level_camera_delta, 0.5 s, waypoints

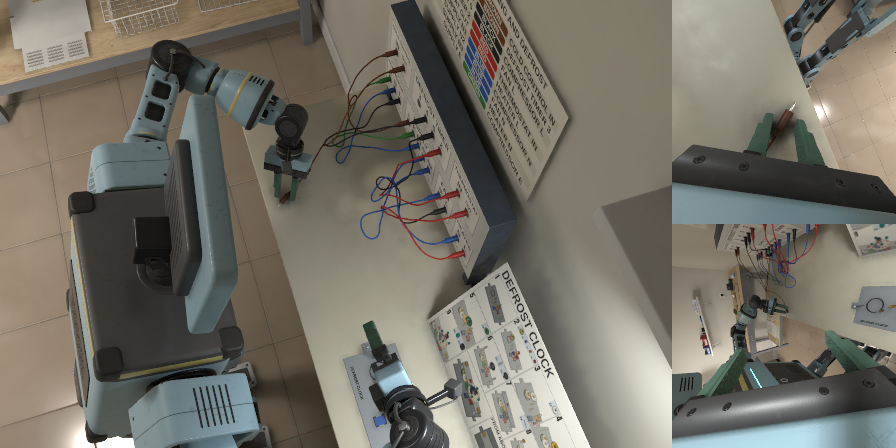R 57 1236 325, -23 55 81, 38 81 -45, 110. L -163 1606 833, -14 87 -47, -96 0 27, 31. Base. Camera 1623, -2 91 42, 100 2 0

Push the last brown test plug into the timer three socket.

R500500500500500500500 L500505500500499500500 B500500500
